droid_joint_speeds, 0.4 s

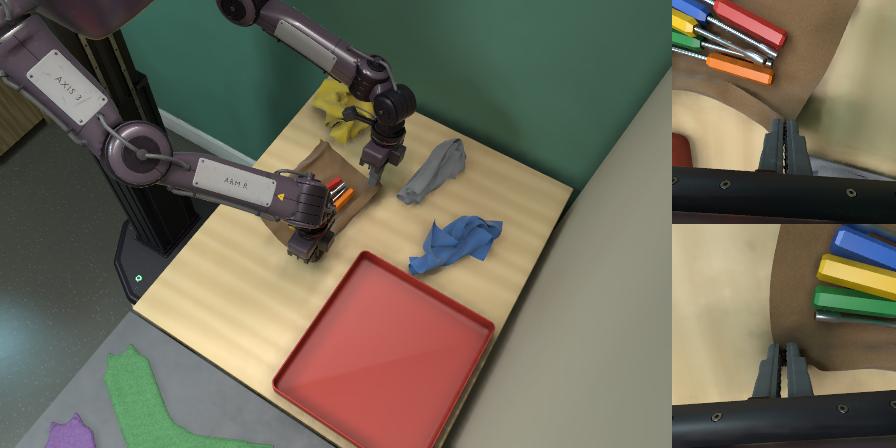R joints 46 4 -78 37 -55 -31 106, 480 -53 815, 0 0 -100, -5 100 0, 6. L joints 14 -5 9 63 -23 -76 15, 507 159 857, 0 -21 -98, 1 98 -21, 2. Torso joints 948. Base. Camera 799 -510 1957, -24 42 -88, 85 53 2

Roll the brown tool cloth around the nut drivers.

[0.00, -0.01, 0.00, -0.01, 0.00, 0.00, 0.00, 1.00, 0.00, 0.00, 0.00, 0.00, 0.00, 0.00, 0.00, 1.00, 0.000, 0.000, 0.000, 0.000]
